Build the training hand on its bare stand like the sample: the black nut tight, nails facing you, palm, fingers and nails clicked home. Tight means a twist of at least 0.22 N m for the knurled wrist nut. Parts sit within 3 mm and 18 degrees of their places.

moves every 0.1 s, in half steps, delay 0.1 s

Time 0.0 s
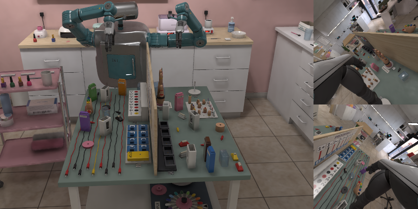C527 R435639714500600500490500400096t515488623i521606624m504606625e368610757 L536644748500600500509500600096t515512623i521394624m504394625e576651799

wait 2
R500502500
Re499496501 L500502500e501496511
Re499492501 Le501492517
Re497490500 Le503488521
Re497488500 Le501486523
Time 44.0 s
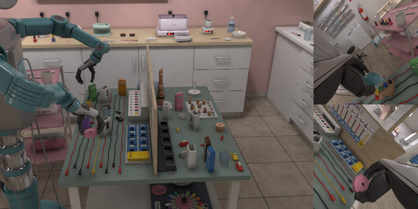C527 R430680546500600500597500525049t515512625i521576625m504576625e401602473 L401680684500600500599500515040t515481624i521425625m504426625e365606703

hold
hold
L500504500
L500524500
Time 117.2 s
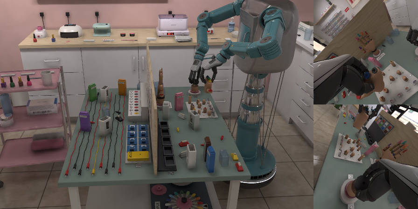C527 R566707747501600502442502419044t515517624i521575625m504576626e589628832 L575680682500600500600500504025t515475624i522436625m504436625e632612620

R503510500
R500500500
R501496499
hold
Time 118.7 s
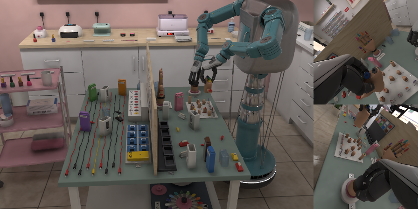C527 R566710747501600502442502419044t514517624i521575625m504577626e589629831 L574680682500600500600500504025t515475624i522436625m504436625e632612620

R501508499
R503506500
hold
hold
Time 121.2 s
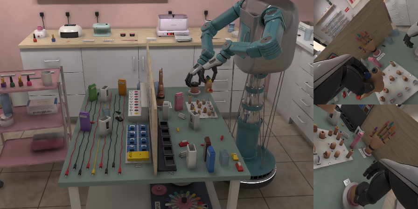C527 R563712741501600500410500456060t514505624i521580625m504582626e595642822 L575680682500600500600500504025t515475624i522436625m504436624e632612620

R450500490t500508500
R448500513t498508500
R457502534
R472502547t493501500
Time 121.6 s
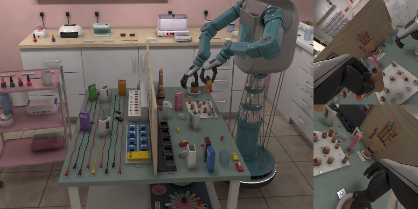C527 R555712737500600499410500456055t521513624i521583625m504584625e593641817 L575680682500600500600500504025t515475624i522436625m504436624e632612620

R495504554t492496500e500490545
R519504551t492492500
R539506537t494487500
R551506515t498484501
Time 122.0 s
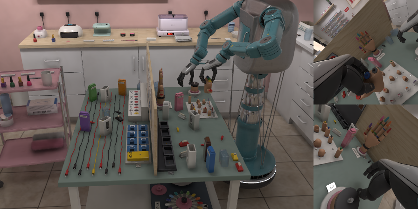C527 R552711746499600499410499457045t513523623i521583625m504584625e593639825 L574680682500600500600500504025t515475624i522436625m504436624e632612620

R552504490t503483501
R543502469t508487501
R527500454t511494501
R503498452t510501501
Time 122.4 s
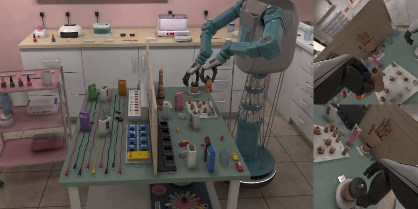C527 R561712746500600500410500456066t507503623i521583625m504584625e596642827 L575680682500600500600500504025t515475624i522436625m504436624e632612620

R480498456t508505501
R466500470t505508500e486490461
R454500489t502510500
R452500509t499510500
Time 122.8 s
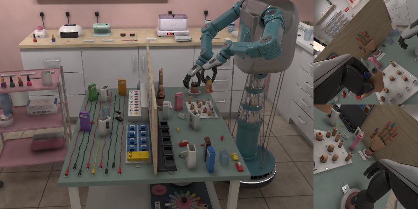C527 R559712738500600500410500456067t519502624i521583625m504584625e594643818 L575680682500600500600500504025t515475624i522436625m504436624e632612620

R461500532t496508500
R475500547t493505500
R495502554t490500500
R519506551t489494501
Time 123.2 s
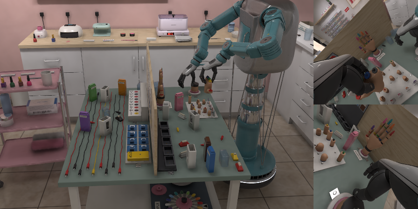C527 R551712741500600499410499457050t523518624i521583625m504584625e593640820 L574680682500600500600500504025t515475624i522436625m504436624e632612620

R542506537t492489501
R553506515t496485501e512506526
R553504491t502484501
R546502469t508487501
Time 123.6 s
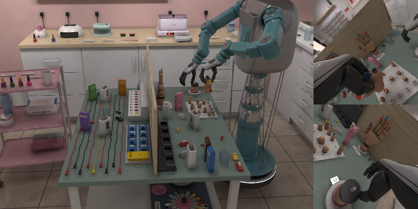C527 R556712749499600500410499457052t506516623i521583625m504584625e595640828 L574680683500600500600500504025t515475624i522436625m504436624e632612620

R530502454t511494501
R507500450t512501501
R483500456t509505500
R466500470t506508500
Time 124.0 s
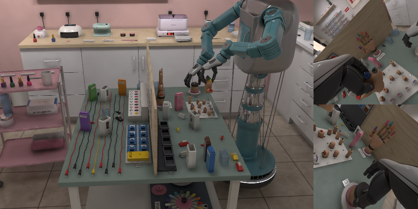C527 R562712742500600500410500456069t514500624i521583625m504584625e596643822 L575680682500600500600500504025t515475624i522436625m504436624e632612620

R454498489t502510500
R452498509t499510500
R461500529t496509500e490484515
R475502547t493505500
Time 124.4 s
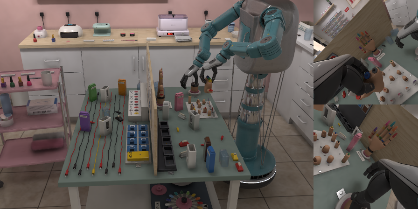C527 R554712737500600499410500457060t523509624i521583625m504584625e594642817 L575680682500600500600500504025t515475624i522436625m504436624e632612620

R498504554t491500500
R520506550t490495501
R542506534t492490501
R553506515t496486501
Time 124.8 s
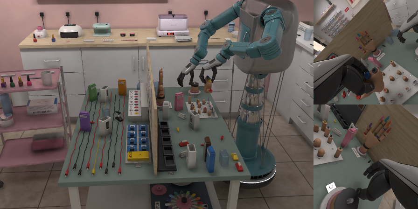C527 R552712747499600500410499457046t512522623i521583625m504584625e595640826 L574680682500600500600500504025t515475624i522436625m504436624e632612620

R556504491t501485501
R548504470t507487501
R530500451t512493501e498510466 Lt500480494i499510497m501509496
R508500448t513500501e492504455
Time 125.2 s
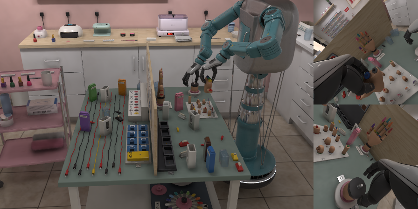C527 R562713746500600500410500456066t507502623i521583625m504584625e596643825 L575680683500600500600500504025t515475624i522436625m504436624e632612620

R483498456t511506501
R466500470t506508501
R455500490t502510500
R455500508t499510500
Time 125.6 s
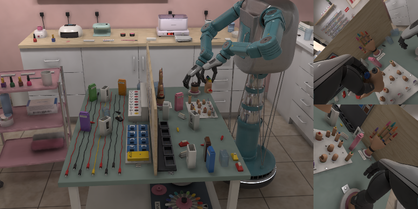C527 R559713738500600500410500456067t520502624i521583625m504584625e595643818 L575680682500600500600500504025t514475624i521436625m505436624e632612620

R461500529t496509500
R476502545t493505500
R498502554t491501500
R520504550t490495500e507494549
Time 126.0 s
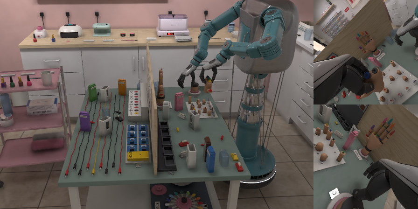C527 R551712741500600499410499457051t523518624i521583625m504584625e593641820 L574680682500600500600500504025t514475624i521436625m505436624e632612620

R542506534t491490500
R553506515t496486501
R556506491t501484501
R548504476t507486501
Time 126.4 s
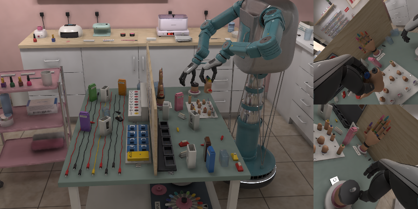C527 R556712749499600500410499457050t506518623i521583625m504584625e595641828 L574680682500600500600500504025t514475624i521436625m505436624e632612620

R531500477t511492501
Rt512500501
Rt510504501
Rt509506501
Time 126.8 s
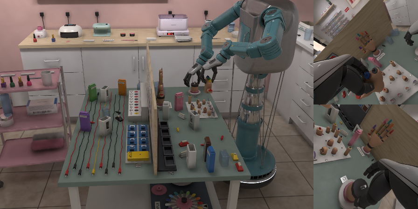C527 R562713746500600500410500456067t511501624i521583625m504584625e597643826 L575680682500600500600500504025t514475624i521436625m505436624e632612620

R504500496t508508501
R508500497t503502500i500496500m500495500
R518502500t501502500
R521502503t501504500i500499500m500501500
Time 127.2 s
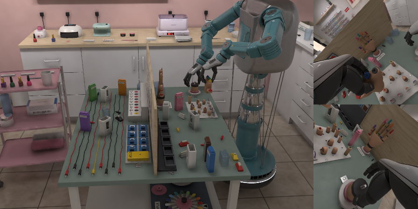C527 R562713746500600500410500456065t514502624i521582625m504583625e597643827 L575680682500600500600500504025t514475624i521436625m505436624e632612620

Rt500509500i500497500m501500500
Rt500511500i500495500m500498500
Rt500503500i500499500m500498500
Rt500504500m500498500
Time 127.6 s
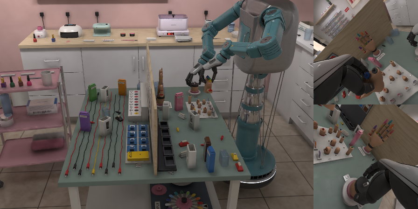C527 R565713746500600500410500456053t515511624i521578625m504580625e598644827 L575680682500600500600500504025t514475624i521436625m505436624e632612620

Rt500504500i500499500m500500501
Rt500508500i500495500m500499500
Rt500508500i500494500m500498500
R501500499t500502500i500503500m500499500
Rm500501500
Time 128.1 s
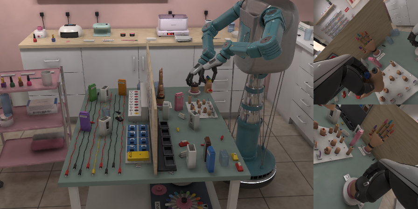C527 R565713747500600500410500457047t515514624i521574625m504578625e598644828 L575680682500600500600500504025t514475624i521436625m505436624e632612620

Rt500502500i500505500m500501500 Lt502480494
Ri500502500
hold
Rt500502500i500497500m500497500
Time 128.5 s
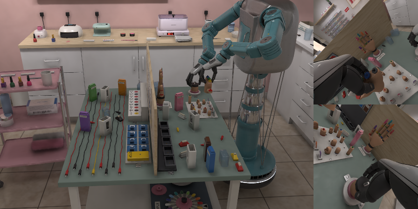C527 R565713746500600500410500457051t515513624i521579625m504579625e598644827 L575680682500600500600500504025t515475624i521436625m505436624e632612620

Rt500501500i500495500m500495500
Ri500495500m500495500
Ri500495500m500495500
Rt500501500i500495500m500501500
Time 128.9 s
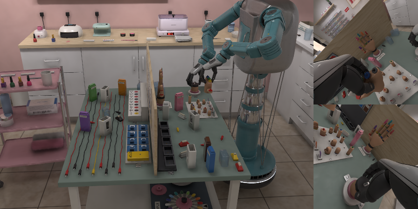C527 R565713746500600500410500457047t515513624i521574625m504575626e598644827 L575680682500600500600500504025t515475624i521436625m505436624e632612620

Ri500495500m500501500
Rt500505500i500499500m500497499
Rt501513499i500495499m500494499
Rt501520497i499490497m500492498
Rt501521496i499488497
Rt501521496i499487497m500491498
hold
Rm501491498
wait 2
R499500501500518500500
R499500501501538499500e507516477
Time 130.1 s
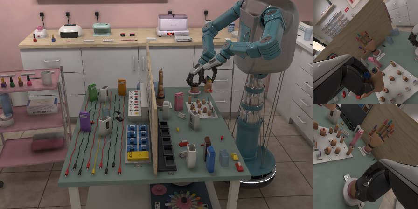C527 R565713746500600500410500457042t516515624i521571625m504574625e598644827 L575680682500600500600500504025t515475624i521436625m505436624e632612620

R497500503501548499500
R497502503500548500500
R497500503500548500500
R499500501500548500500
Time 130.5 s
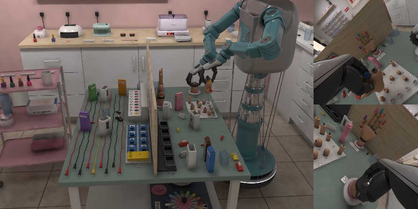C527 R565713746500600499401500485042t515515624i521571625m504574626e600648822 L575680682500600500600500504025t515475624i521436625m505436624e632612620

R499502501500548500500e509514460
R500500503500546500500
R500500503501546499500
R500502503501546499500
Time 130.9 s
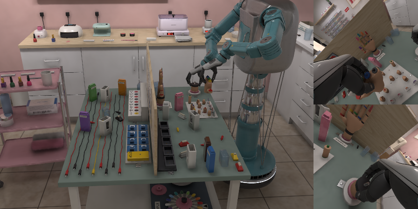C527 R564713746500600499402500519042t514515624i521571625m504574626e602652814 L575680682500600500600500504025t515475624i521436625m505436624e632612620

R500502503501548499500
R502500504501548499500
R502500504500548500500
R502502504500548500500e506500457
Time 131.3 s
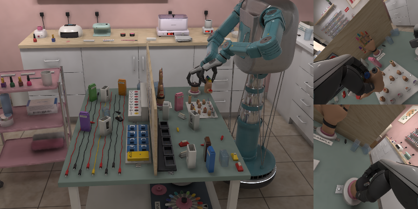C527 R564713747500600500414500550042t514515624i522571625m505574626e605654804 L574680682500600500600500504025t515475624i521436625m505436624e632612620

R503502505501548499500t505521496e495488458
R503502505501544499500e488482463
R503500505501530499500
hold
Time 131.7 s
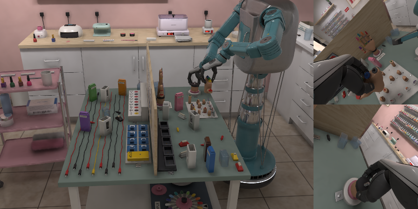C527 R564713747500600500434500575041t513516624i522570625m505574626e605653796 L574680682500600500600500504025t515475624i521436625m505436624e632612620

hold
R507502507t505515498i499491498m500493498
R510502509t502505500i499497500m500498500e494498510
Rt500499500i500501500m500501500e492496512
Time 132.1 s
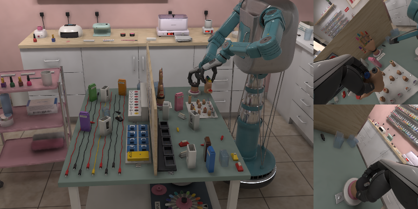C527 R564713747500600500438500579041t513516624i523570625m505574626e605652795 L574680682500600500600500504025t515475624i521436625m505436624e632612620

R507502507500494497500i499501500m500502500
R503502503499460499500t498499500i499500500m500503500
R500502500499422499500t498499500i499500500m500503500 Lm500508497
R499500499500400500500t498496500i499505500m500506500e473480588
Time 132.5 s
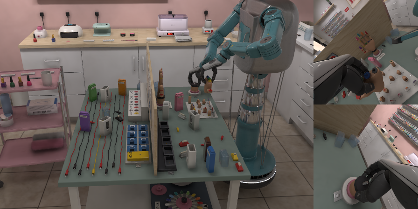C527 R565713748500600500431500572047t515513624i523574626m505576626e603652799 L575680682500600500600500504025t515475624i521436625m505436624e632612620

R500500497500394500500t499494499i499511499m500507499
R501500496499396499500t501496500
R502500494499396499500t501500500i499505500e471456581
R501500496497396500500t501502500
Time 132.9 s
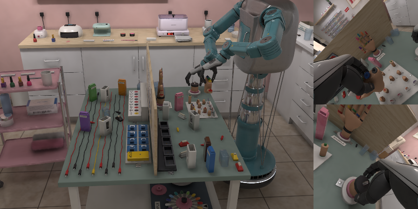C527 R564713748500600500400500509060t514508624i522583625m505583625e598647816 L575680682500600500600500504025t515475624i521436625m504435625e632612620

R503500497497396500500t501502500i500499500m499500500e471440560
R505498497499396499500
R503498497499402499500
R500498497497436500500
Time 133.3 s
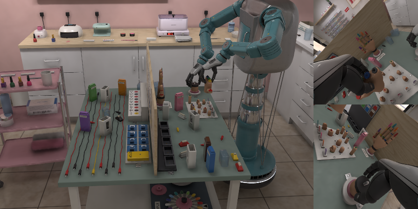C527 R565713747501600500421501439059t515510624i521583625m504584625e592635828 L575680682500600500600500504025t515475624i521436625m504435625e632612620

hold
hold
hold
hold
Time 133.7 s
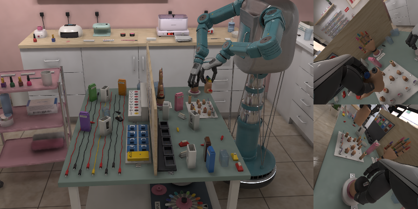C527 R565713747500600499441500420059t515510624i521583625m504584625e589629829 L575680682500600500600500504025t515475624i521436625m504435625e632612620

Rt500505500i500495500m500495500
hold
Rt500501500i500495500m500495500
Rt500499500i500495500m500495500
Ri500495500m500496500
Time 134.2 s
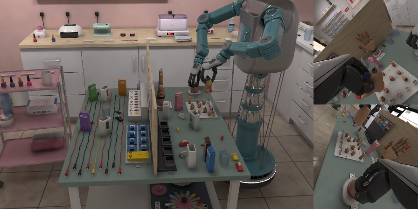C527 R565713747501600499441500420052t515511624i521578625m504579625e589629829 L575680682500600500600500504025t515475624i521436625m504435625e632612620

R500500500i500495500m500496500
Ri500495500m500496500
Ri500495500m500496500
Ri500498500m500496500
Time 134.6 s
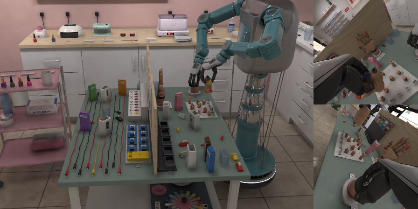C527 R565713747500600499441500420048t515510624i521572625m504573625e589629829 L575680682500600500600500504025t515475624i521436625m504435625e632612620

Rt500506500i500498500m500499500
Rt501514499i500494498m500498499
Rt501521497i499489497m500496498
Rt501521497i499488497m500494498
Rt501521497i499486497m501492498
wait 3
R500500500500518500500e504512498
R499500501500538500500
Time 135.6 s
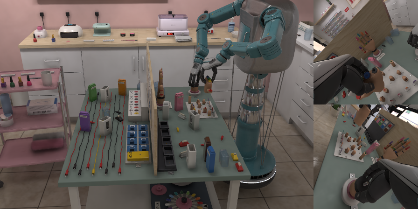C527 R565713747501600499441500420044t515513624i521570625m504572625e589629830 L575680682500600500600500504025t515475624i521436625m504435625e632612620

R499500501500546500500
R496500502501548501500t505521497
R495500506503550500500
R493500507503548500500
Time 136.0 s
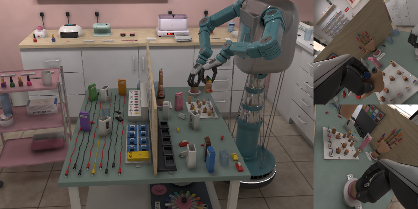C527 R566713746501600499420500440041t512514624i522568625m505572625e592636829 L575680682500600500600500504025t515475624i521436625m504435625e632612620

R494500510501538501500t507519497m499491497e508516485
R500500503500486500500e496490507
hold
hold
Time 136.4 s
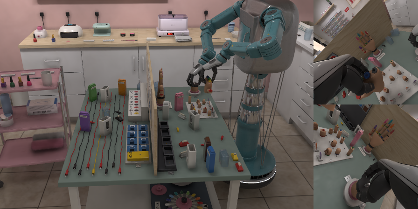C527 R566713745501600499412500453040t512515624i522568625m504573625e594639826 L575680682500600500600500504025t515475624i521436625m504435625e632612620

hold
hold
R500500503500510500500
R499500501500518500500
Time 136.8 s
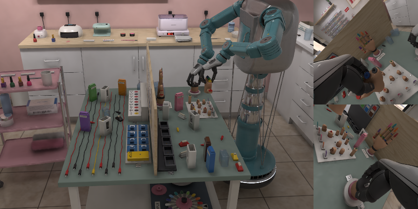C527 R566713746501600499415501448040t515515624i522568625m503572625e593638827 L575680682500600500600500504025t515475624i521436625m504435625e632612620

R499500501500514500500 Lt500480494
hold
Rt508518497
hold
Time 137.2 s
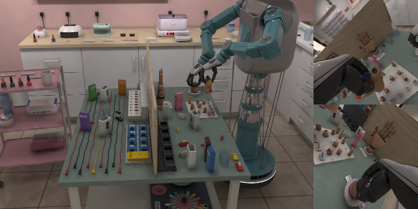C527 R566713745501600499411500454040t513515624i522568625m504573625e594640826 L575680682500600500600500504025t514475624i521436625m504435625e632612620

hold
Rt504509499i499495499m500495499 Lt502476492i499513496m500510495
Rt499500500i500501500m500499500 Lt502475492m500511496
Rt499499500m500501500
Rt499499500i500502500m500502500 Li499514496
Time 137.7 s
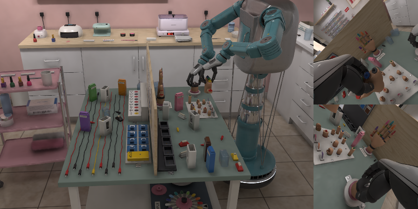C527 R565713745501600499411500454042t513514624i522569625m504573625e594640826 L575680682500600500600500504024t514475624i521436625m504435625e632612620

R500500503t500499500i500502500m500502500
Rt500498500i500502500m500503500 Lm501511495
Rt501493500i500514500m500508500
Rt502495500i499516500m500508500
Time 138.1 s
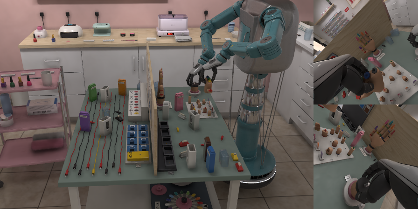C527 R565713746501600499411500455048t513512624i522572625m504577625e594640827 L575680682500600500600500504024t514475624i521436626m504435625e632612620

Rt502498500i499510500
Rt501502500i499502500
Ri500498500
hold
R500490500 L498498511
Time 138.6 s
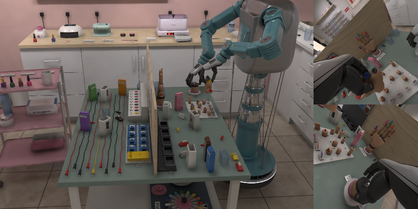C527 R565713746501600499411500455059t515510624i521584625m504583625e594640827 L575680682500600500600500504024t514475624i521436626m504435625e632612620

R500474503 L495498533
R500460518500502500500 L488498559
R501452541500506500500e494472543 L484498582500498500500
R504448565500510500500e501466562 L481498598
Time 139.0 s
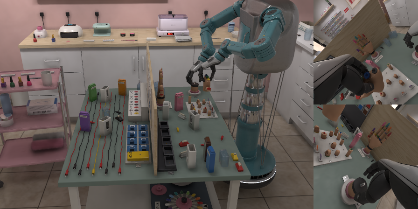C527 R566707748501600499410500456058t515510624i521583625m504583625e594638829 L573680691500600500600500504024t514475624i521436626m504436625e626615623

R505450585500516500500e513466576 L480498608500498500500
R506454596501520501500e524468582 L479498612500498500500
R508456600503522500500e530468580 L480498613500498500500
R506458602501524499500e536466580 L479498612500496500500
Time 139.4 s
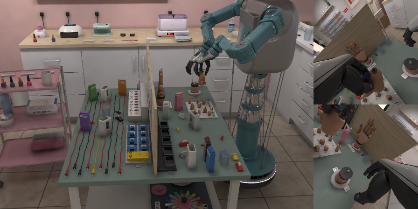C527 R567697766500600499406500467058t515510624i521583625m504583625e596631844 L569680713500600500600500506024t514475624i521436626m504436625e609624639

R506458602500526500500e542462577 L479498612
R506458602501526501500 L480498608
R506458602503524500500 L483498597500498500500e463510596
R506460596501520499500 L486500579e474506581
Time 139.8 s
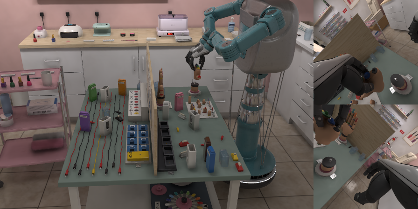C527 R568688787500600499401500485058t515510624i521583625m504583625e605623860 L565680736500600500600500508024t514475624i521436626m504436625e596629661

R505464585500516500500 L488498559e484502561
R506470569503512500500 L491498537e491500537
R505478552503508500500 L497498516
R502486531
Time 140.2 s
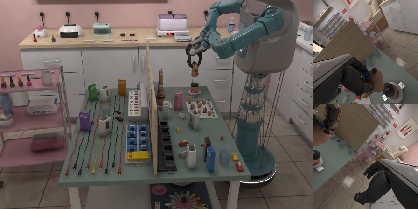C527 R570680805500600500400500496058t515510624i521583625m504583625e618614873 L563680747501600500600499508024t514475624i521436626m504436625e592630675

R501494514500502500500
hold
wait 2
L501500501
L501506501499500501500
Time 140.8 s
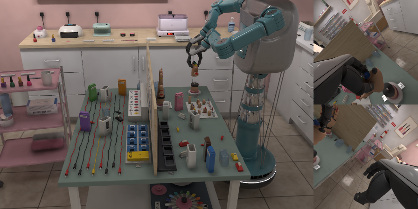C527 R570680807500600500400500497058t515510624i521583625m504583625e620613875 L563680747500600500600500508024t514475624i521436626m504436625e592630675

L503510503
L503510503
L503508503499502501500
L503510503
